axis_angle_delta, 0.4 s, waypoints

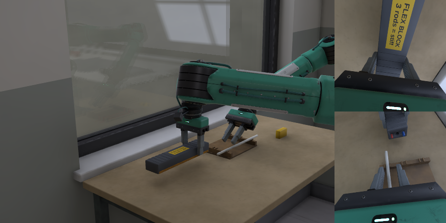R 617 17 58, 3 79 -61, 100 -3 1, 30. L 656 186 62, 0 0 -100, 100 -2 0, 58. Base. Camera -266 1308 626, 65 -70 -28, -74 -67 -3

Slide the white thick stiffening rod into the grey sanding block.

right position: -0.9 -2.6 -0.1; rotation: 0.30 0.93 0.22 0.5; gripper: 3.0
left position: 0.0 0.0 0.0; rotation: 1.00 -0.04 0.04 0.3; gripper: 4.8
base: 0.0 0.0 0.0
